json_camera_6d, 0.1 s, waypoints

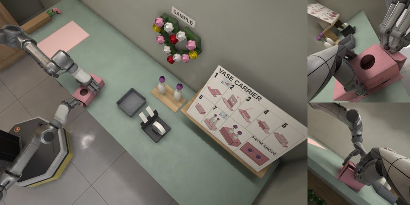R -455 4 1168, 36 -32 88, 32 -84 -44, 4, tips 17 42 133, 25 61 135, 6 63 136, -11 59 132. L -390 -85 1223, 4 43 90, -88 -42 24, 88, tips 10 2 134, 25 -102 135, 7 -103 135, -11 -103 132. Base. Camera 1930, 0 -40 -91
{"right": {"position": [-0.455, 0.004, 1.168], "rotation": [-0.878, -0.438, 0.193, 0.321, -0.838, -0.441], "gripper": 0.004, "thumb": [0.017, 0.042, 0.133], "index": [0.025, 0.061, 0.135], "middle": [0.006, 0.063, 0.136], "ring": [-0.011, 0.059, 0.132]}, "left": {"position": [-0.390, -0.085, 1.223], "rotation": [-0.478, 0.802, -0.359, -0.877, -0.416, 0.239], "gripper": 0.088, "thumb": [0.010, 0.002, 0.134], "index": [0.025, -0.102, 0.135], "middle": [0.007, -0.103, 0.135], "ring": [-0.011, -0.103, 0.132]}, "base": [0.000, 0.000, 0.000]}

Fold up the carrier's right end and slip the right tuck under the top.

{"right": {"position": [-0.454, 0.004, 1.171], "rotation": [-0.876, -0.442, 0.191, 0.330, -0.840, -0.431], "gripper": 0.000, "thumb": [0.017, 0.044, 0.133], "index": [0.025, 0.059, 0.135], "middle": [0.006, 0.062, 0.136], "ring": [-0.011, 0.058, 0.132]}, "left": {"position": [-0.390, -0.085, 1.224], "rotation": [-0.478, 0.804, -0.355, -0.878, -0.418, 0.234], "gripper": 0.073, "thumb": [0.007, -0.016, 0.135], "index": [0.024, -0.093, 0.136], "middle": [0.007, -0.098, 0.135], "ring": [-0.011, -0.099, 0.131]}, "base": [0.000, 0.000, 0.000]}
